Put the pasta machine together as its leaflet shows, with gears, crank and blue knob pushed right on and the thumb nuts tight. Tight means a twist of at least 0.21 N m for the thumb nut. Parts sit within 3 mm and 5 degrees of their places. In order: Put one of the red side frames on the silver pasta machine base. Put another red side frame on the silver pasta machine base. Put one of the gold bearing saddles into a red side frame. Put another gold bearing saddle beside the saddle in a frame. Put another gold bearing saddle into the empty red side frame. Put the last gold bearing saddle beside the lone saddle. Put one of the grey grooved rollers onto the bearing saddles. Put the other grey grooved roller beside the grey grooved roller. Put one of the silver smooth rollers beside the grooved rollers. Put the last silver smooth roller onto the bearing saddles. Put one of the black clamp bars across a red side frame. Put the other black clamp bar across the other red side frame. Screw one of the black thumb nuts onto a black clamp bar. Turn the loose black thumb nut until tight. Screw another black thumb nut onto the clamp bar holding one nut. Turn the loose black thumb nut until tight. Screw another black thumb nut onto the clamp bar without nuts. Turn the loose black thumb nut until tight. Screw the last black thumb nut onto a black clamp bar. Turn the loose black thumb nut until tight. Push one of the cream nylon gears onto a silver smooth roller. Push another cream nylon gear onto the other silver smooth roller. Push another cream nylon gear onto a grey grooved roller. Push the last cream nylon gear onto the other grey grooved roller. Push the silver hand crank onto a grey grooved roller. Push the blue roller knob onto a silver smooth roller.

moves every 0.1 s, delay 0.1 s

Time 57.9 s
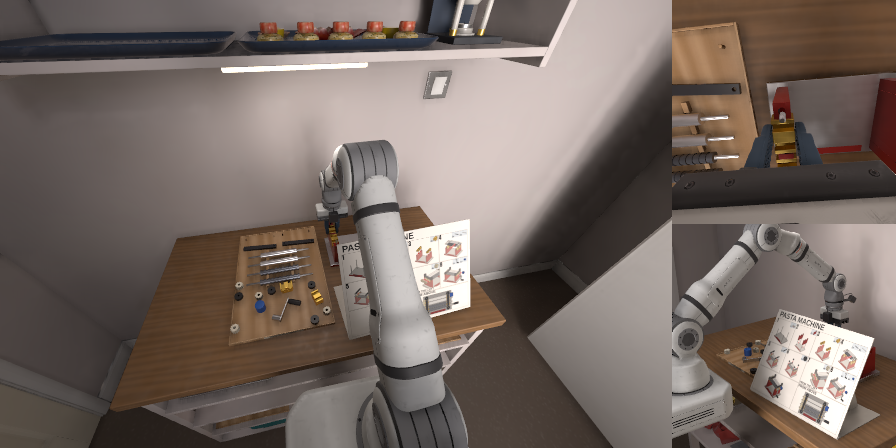C542 R494666419500600499598500521031e512555344

hold
hold
R500493500
R500482500
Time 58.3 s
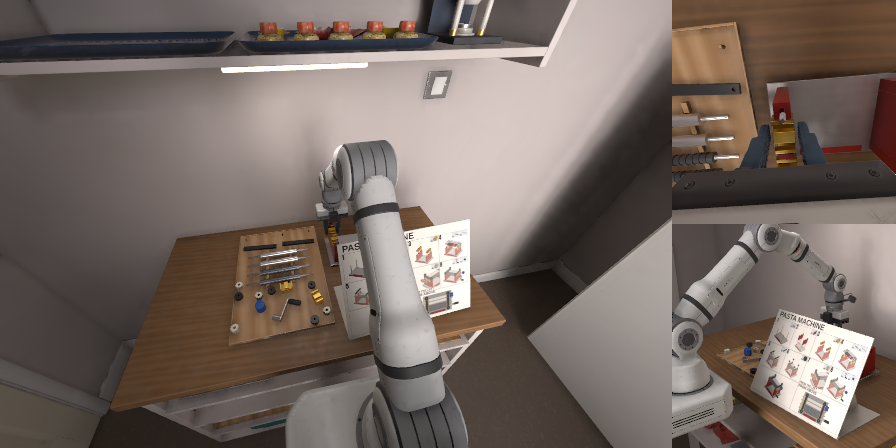C542 R495666419500600499598500521033e512555344

R500469499500499500500
R499461498500497500500
R494462491500492500500
R486471481500486500500
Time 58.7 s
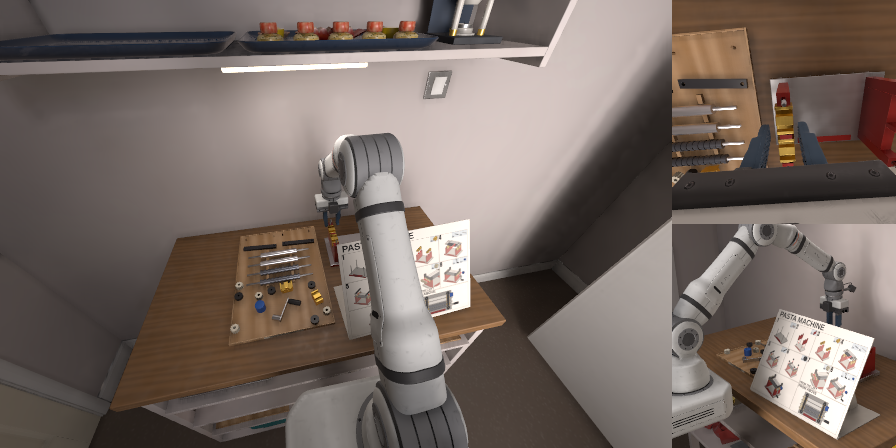C542 R494652418500600499597500526033e513549338

R477484470500478500500
R470497461500470500500
R467507457499463500500
R467513455499459500500
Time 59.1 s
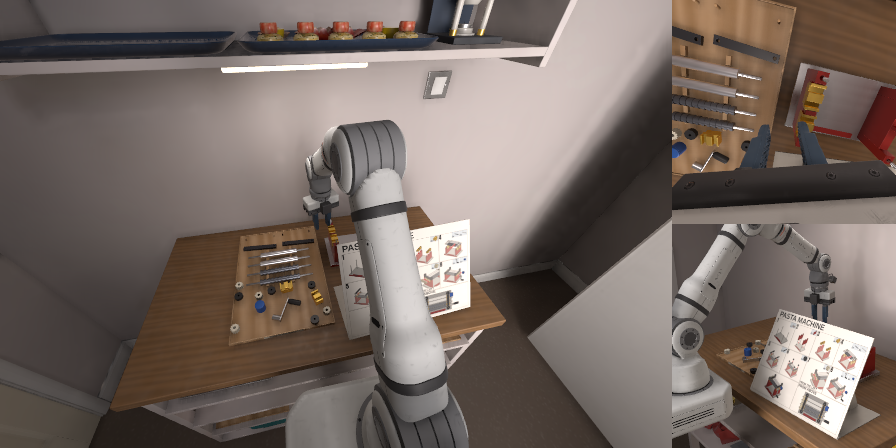C542 R483649403500600499579500561033e508542329

R467517456500456500500
R468520457500455500500
R468523458500456500500
R469524459500458501500
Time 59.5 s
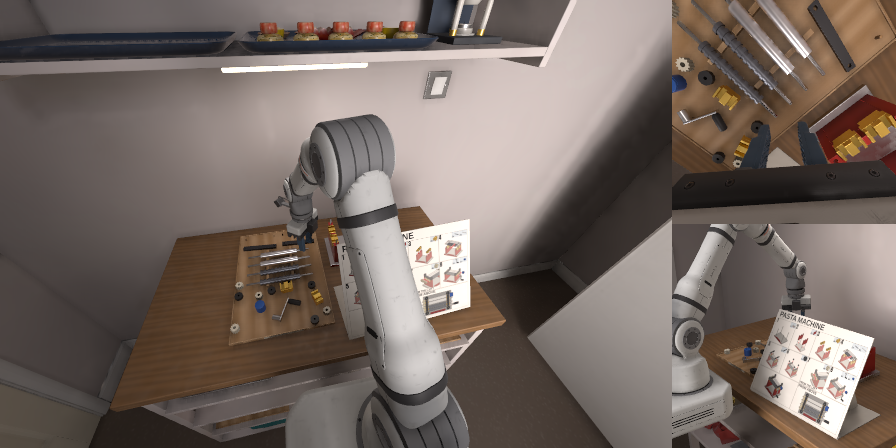C542 R470657386501600500529500596033e502539322

R470526460500461501500
R471527461499465500500
R476528468499472500500
R484526478500481500500
